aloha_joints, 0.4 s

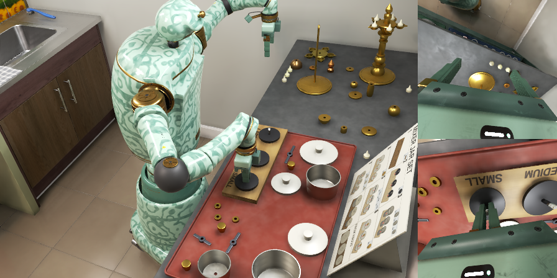R joints 103 64 -95 130 119 -104 101, 406 -261 54, 0 0 -100, 4 100 0, 7. L joints 108 83 -73 123 156 -138 95, 385 384 188, 0 0 -100, 0 100 0, 110. Torso joints 230. Base. Camera 627 -1250 1061, -25 73 -63, 96 25 -9
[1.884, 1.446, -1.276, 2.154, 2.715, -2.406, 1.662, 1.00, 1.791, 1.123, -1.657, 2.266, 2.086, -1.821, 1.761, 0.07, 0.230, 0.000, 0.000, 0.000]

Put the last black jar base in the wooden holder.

[1.884, 1.446, -1.276, 2.153, 2.715, -2.405, 1.662, 1.00, 1.789, 1.124, -1.657, 2.266, 2.085, -1.820, 1.759, 0.24, 0.230, 0.000, 0.000, 0.000]
